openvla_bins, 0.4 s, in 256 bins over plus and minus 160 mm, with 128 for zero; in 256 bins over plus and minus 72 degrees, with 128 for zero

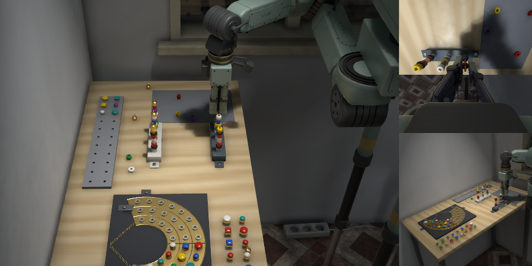R 50 -74 1370, -2 76 65, -3 -65 76, 12. Camera 1731, 2 -76 -65

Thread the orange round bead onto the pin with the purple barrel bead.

128 137 136 128 128 128 0
